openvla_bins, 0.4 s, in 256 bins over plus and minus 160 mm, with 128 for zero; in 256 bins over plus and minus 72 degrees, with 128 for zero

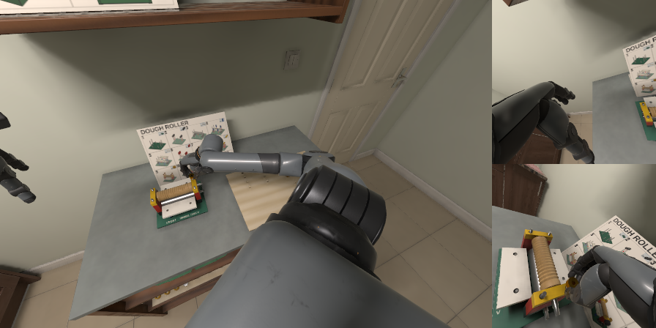R -241 50 733, -10 71 69, -91 -35 22, 16, tips 16 30 123, 25 63 125, 6 62 125, -14 43 56. L -476 38 348, 0 68 73, 80 44 -41, 96, tips 17 13 122, 29 -106 123, 6 -107 125, -18 -107 121. Base. Head -53 47. Camera 711, 0 -68 -73

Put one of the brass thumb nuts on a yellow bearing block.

128 130 131 128 128 128 3 129 131 127 128 126 127 128 126 127 128 128 128 128 128 128 128 128 128 255 128 128 128 128 128 128 128 128 128 128 128 128 128 128 128 128 128
